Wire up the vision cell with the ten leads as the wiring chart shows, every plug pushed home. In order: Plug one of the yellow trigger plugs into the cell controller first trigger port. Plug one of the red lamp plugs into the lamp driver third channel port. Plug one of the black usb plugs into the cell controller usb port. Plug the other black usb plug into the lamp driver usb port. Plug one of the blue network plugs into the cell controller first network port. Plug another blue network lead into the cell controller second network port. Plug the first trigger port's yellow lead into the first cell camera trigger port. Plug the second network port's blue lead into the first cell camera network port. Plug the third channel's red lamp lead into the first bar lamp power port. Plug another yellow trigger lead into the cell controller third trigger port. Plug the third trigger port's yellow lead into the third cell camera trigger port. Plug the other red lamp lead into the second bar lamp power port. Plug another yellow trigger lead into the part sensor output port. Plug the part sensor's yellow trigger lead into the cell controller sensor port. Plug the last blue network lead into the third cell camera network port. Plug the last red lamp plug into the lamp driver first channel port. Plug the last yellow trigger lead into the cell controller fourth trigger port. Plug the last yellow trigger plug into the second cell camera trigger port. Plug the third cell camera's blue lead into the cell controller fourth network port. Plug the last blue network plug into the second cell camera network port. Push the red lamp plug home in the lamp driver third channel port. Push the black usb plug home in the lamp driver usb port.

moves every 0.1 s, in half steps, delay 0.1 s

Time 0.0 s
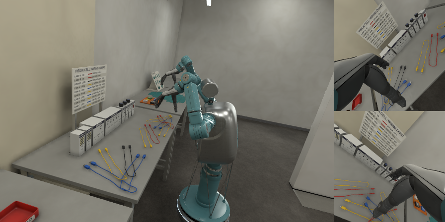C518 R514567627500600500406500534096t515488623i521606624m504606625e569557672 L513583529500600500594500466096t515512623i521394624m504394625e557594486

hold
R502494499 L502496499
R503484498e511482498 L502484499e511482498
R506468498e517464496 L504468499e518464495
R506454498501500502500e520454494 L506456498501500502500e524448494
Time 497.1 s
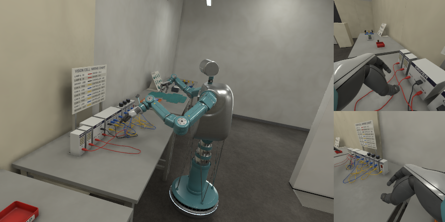C518 R509612763508574434401500487016t515525624i515569625m507543574e584605765 L446622554435574514522500598029t515483624i515424625m507456574e539609531

hold
hold
hold
hold
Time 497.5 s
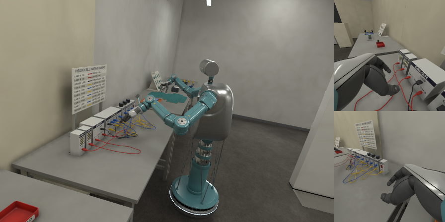C518 R509612763508574434401500487016t515525624i515569625m507543574e584605764 L446622554435574514522500598029t515483624i515424625m507456574e539609531

done
